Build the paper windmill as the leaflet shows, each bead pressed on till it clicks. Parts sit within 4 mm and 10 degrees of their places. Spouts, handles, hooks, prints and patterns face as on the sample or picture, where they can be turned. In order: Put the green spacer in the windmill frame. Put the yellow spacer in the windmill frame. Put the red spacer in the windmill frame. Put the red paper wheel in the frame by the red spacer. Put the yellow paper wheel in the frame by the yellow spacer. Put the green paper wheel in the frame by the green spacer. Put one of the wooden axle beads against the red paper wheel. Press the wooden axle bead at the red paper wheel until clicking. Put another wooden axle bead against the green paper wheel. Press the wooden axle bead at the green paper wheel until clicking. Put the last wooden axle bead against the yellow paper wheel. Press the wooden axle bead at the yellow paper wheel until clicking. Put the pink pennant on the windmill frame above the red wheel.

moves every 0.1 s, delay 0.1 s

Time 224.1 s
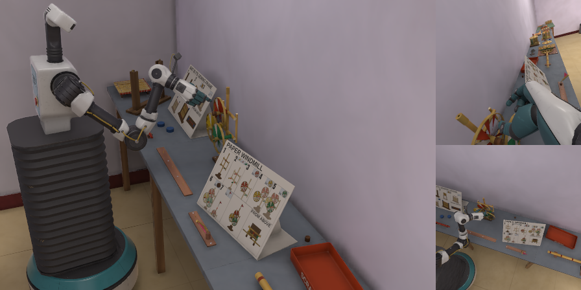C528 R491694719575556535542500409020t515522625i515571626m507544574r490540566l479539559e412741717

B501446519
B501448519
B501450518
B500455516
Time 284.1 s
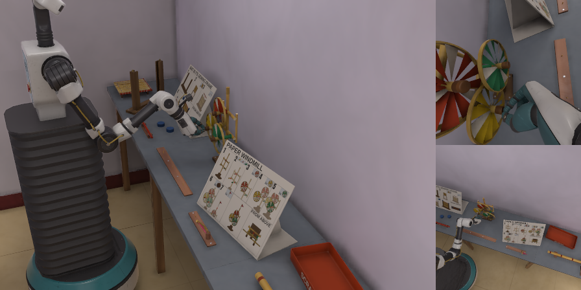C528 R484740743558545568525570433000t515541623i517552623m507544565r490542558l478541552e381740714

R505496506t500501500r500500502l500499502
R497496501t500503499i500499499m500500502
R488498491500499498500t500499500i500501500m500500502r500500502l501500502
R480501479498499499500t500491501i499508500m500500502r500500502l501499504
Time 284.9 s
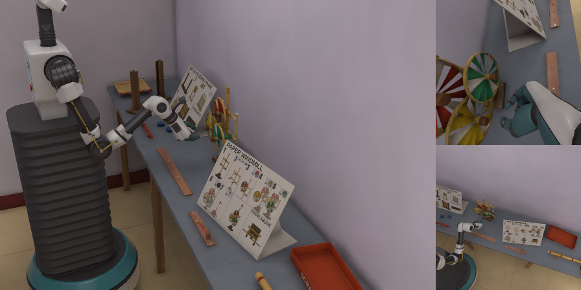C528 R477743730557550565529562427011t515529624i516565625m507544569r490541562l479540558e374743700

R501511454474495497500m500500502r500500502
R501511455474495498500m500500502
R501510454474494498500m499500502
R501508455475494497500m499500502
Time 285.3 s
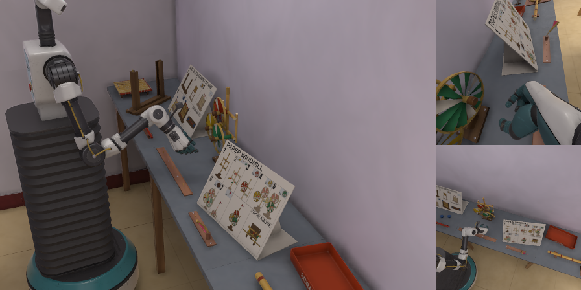C528 R476749709555568548536533413014t515526624i515567625m507544572r490540566l479539559e371742685

R501507455475493497500
R501506456475493497500m500500502
R502505456475493498500
R502505456475492498500
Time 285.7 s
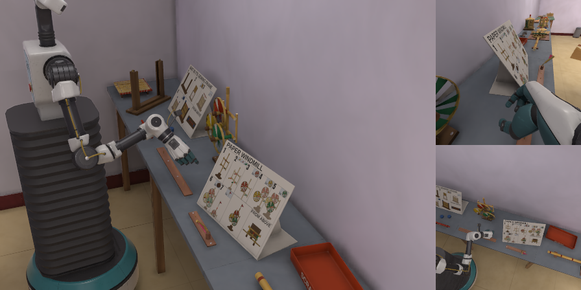C528 R477753689553580527545500411014t515526624i515568625m506544574r490540566l479540559e368738670

R501504455474492498500
R501503455475491498500
R501502456475491498500
R501501456475491499500
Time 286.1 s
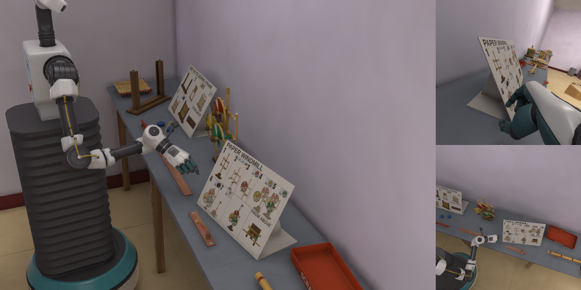C528 R477755670553585504555469422014t515526624i515568625m506544574r490540566l479540559e365730654

R500501456476491499500
R500500455476490500500
R499499454475490500500
R499498455476490500500
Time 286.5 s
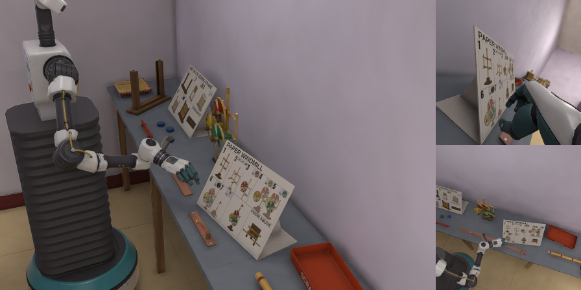C528 R477756651555582483564446445014t515526624i515568625m506544574r490540566l479540559e363717639

R499497455476490501500
R499496455476491502500
R499495454475491502500
R498494454476490502500
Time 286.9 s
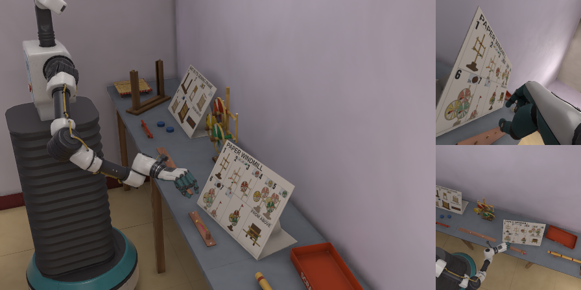C528 R477755631557574464571433476014t515526624i515568625m506544574r490540566l479540559e366699629

R498493454476490502500
R498492453476491502500
R499492449478492502500
R501492449482493502500
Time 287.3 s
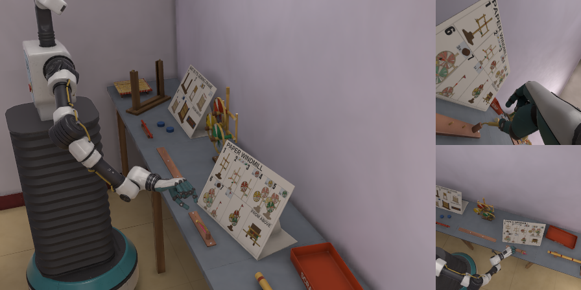C528 R476753611561560449574433509014t515526624i515568625m506544574r490540566l479540559e372685625

R503497460488496502500
R505503477494499501500
R506506493
R505506501
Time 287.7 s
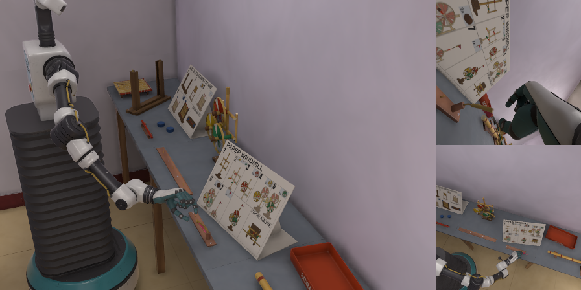C528 R478752594563552443574438526014t515526624i515568625m506544574r490540566l479540559e372689626

R503502504
hold
R499497503
hold
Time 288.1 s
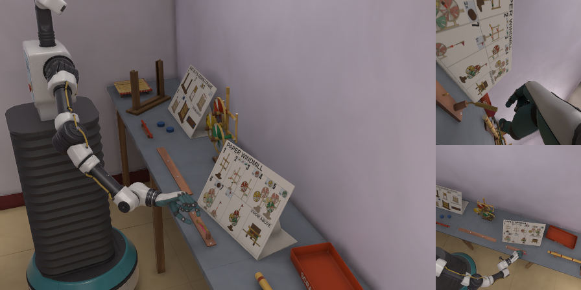C528 R479755594563552442574438526014t515526624i515568625m506544574r490540566l479540559e371694628

hold
R502501503t500502500i500497500m500500499
R504505505499500499500t500506499i500493499m500500497r500501498l500500498
R507509507t500501500i500499500m500500499r500500501l500499500
R508511509500500498500t500505499i500495499r500500499l500500499
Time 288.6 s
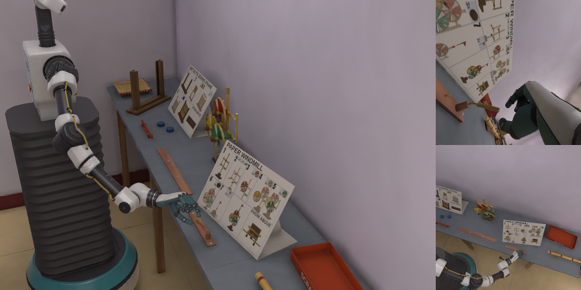C528 R480756595563551442574438526011t515528624i516565625m506544573r490540565l479540559e372696629

R508510508500500499500t500498500i500501500m500500502r500500501l500500501
R506508506t500503500i500495499m500500501l501500500
R503503504t500501501i500499501m500500501l501500501
Rt500501500i500498500
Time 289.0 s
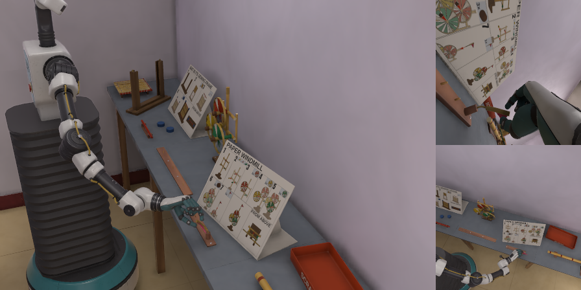C528 R484761597564550442573437526008t515530623i516563625m506543574r490540565l478539559e374704634

Rt500500501i500501501
Rt500503499i500496499
Rt499503500i500496500
Rt499504500i500495500
hold
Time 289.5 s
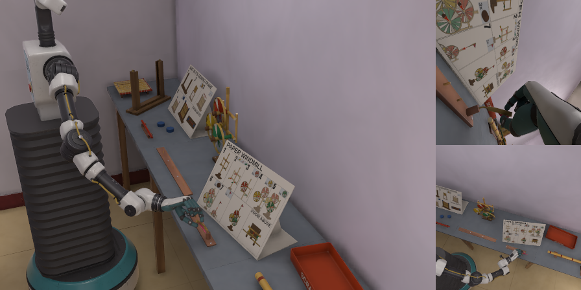C528 R484762597564550442573437526003t515533624i516559625m506543574r490540566l479539560e374705634

Rt500503500i500498500
Rt500501500
Rt501505499i501494498m500500499r500500499l500500499
Rt501505498i501493497m500500497r500500497l500500497
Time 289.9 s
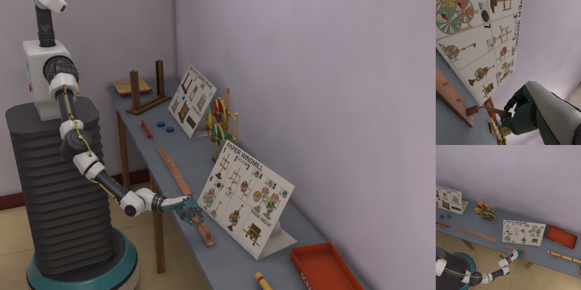C528 R484762597564550442573437526001t515535624i516557626m506543574r490540566l479539560e374705634

Rt501504498i501495498
Rt501506499i501495499m500500497r500500497
R499497502m500500497r500500497l500500498
R499496502t501506499m500500497l500500498
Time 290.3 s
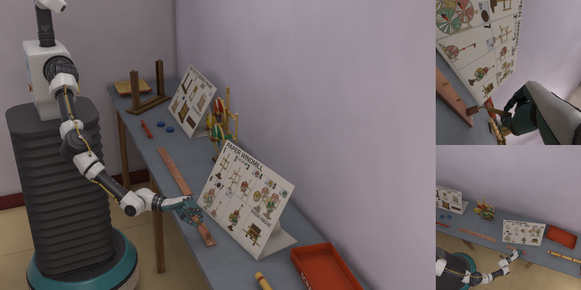C528 R484761597564550442573437526000t515535624i516556625m506544571r490540563l479539557e374705634

Rt501507498i501493498m500500497r500501497l500501498
Rm500500497l500501498
Ri501492498m500500497
Rt501507498r499501498l500501498
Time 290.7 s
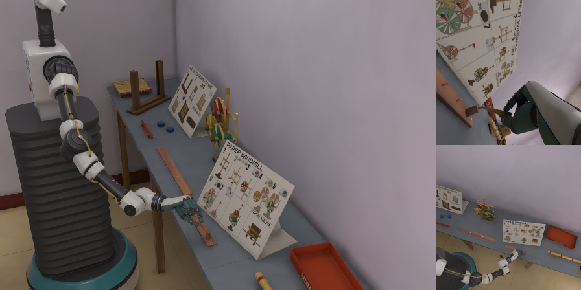C528 R484761597564550442573437526000t515536624i516556626m506544568r490541560l479540554e374705634

Rm500501498
hold
Rt501506499i501494498
Rt500505499i500495498m500500501r500500501l501500501
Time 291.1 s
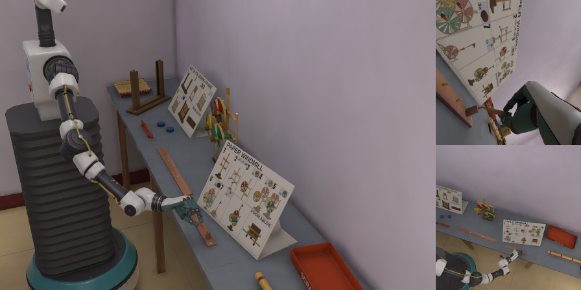C528 R484761597564550442573437526000t515536624i516555626m506545565r490542558l478541552e374705634

R499497503m500499502r500500502l501499502
Rt501505498i501496498m500499503
R499497503t501504499i501497499r500500502
Rm500500502l500500501
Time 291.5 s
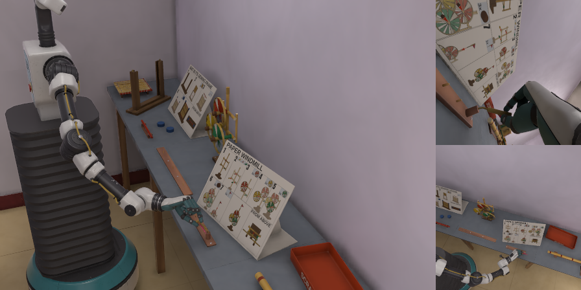C528 R484761597564550442573437526000t515535625i516556626m506544567r490542559l479540554e374704634

Rt501507498i501493498
Rt501509497i501490497m500500499r500500499l500500499
R499494502m500500497r500501497l500501498
R499490502
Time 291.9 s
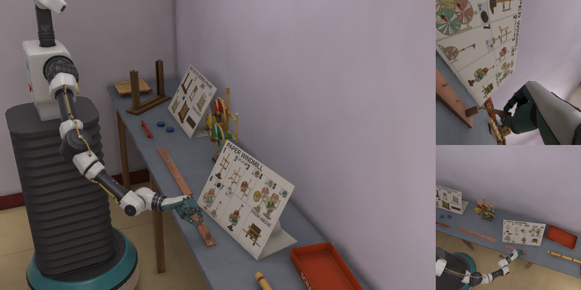C528 R484761597564550442573437526000t515536624i516556626m506544568r490542560l478540555e374704634

R499482502i501492497m500500497l500501498
R499473501t501508498m500501498r500500499
R500466504499500499500t501507498i501493498
R501463508499501498500t501508498
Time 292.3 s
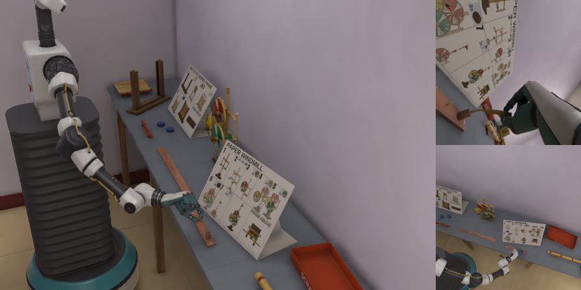C528 R484755597564550442573437526000t515536624i516555626m506544565r490542558l478541552e373699631

R503465514497503497500t501509497i501492497
R505468520495506495500
R506472524494509494500t501506498i501494498
R506474525494511495500t501507498i501493498m500499501l501500501
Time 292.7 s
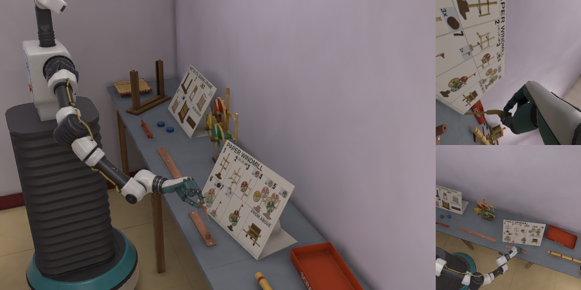C528 R486742602564546438571435526000t515536624i516555626m506545564r490542557l478541552e375686627

R505477524495512497500t501511497i502490497l501500500
R505479524496512499500i502488496m500500499
R506480524497512501500i502489496r500501499l500500499
R507480524498511504500t501508498i501491497
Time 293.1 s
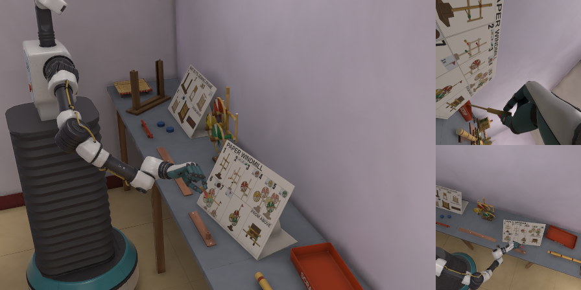C528 R488733611554538425572433518000t515536624i516555626m506544565r490542557l479541552e374693628

R507480524499510506500t501507498i501494498
R507481524499509507500t501505498i501495498m500500501r500499501l500500501
R506481523500508509500t501504499i501496499m500499503r500499502l501499502
R506481524501507511500i500497499m500499504r500499503l501499503
